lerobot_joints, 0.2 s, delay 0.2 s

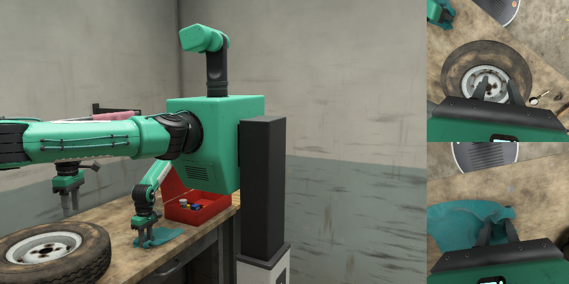R joints 71 8 -116 102 -116 68 -77, 383 47 16, -1 0 -100, -1 100 0, 31. L joints 110 76 -121 132 -94 78 -99, 409 348 255, 1 0 -100, -43 90 -1, 44. Torso joints 829. Base. Camera -547 971 656, 53 -83 -17, -84 -54 -2
{"right_j1.pos": 71.2, "right_j2.pos": 8.1, "right_j3.pos": -115.8, "right_j4.pos": 102.4, "right_j5.pos": -116.0, "right_j6.pos": 68.1, "right_j7.pos": -76.8, "right_grip.pos": 28, "left_j1.pos": 110.2, "left_j2.pos": 75.8, "left_j3.pos": -120.6, "left_j4.pos": 132.0, "left_j5.pos": -94.1, "left_j6.pos": 78.3, "left_j7.pos": -99.3, "left_grip.pos": 40, "t1.pos": 828.8, "forward.pos": 0.0, "left.pos": 0.0, "turn_left.pos": 0.0}

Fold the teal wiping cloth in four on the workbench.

{"right_j1.pos": 71.0, "right_j2.pos": 8.1, "right_j3.pos": -116.0, "right_j4.pos": 102.3, "right_j5.pos": -116.2, "right_j6.pos": 68.0, "right_j7.pos": -76.6, "right_grip.pos": 38, "left_j1.pos": 110.2, "left_j2.pos": 75.8, "left_j3.pos": -120.6, "left_j4.pos": 132.0, "left_j5.pos": -94.0, "left_j6.pos": 78.3, "left_j7.pos": -99.4, "left_grip.pos": 40, "t1.pos": 828.6, "forward.pos": 0.0, "left.pos": 0.0, "turn_left.pos": 0.0}
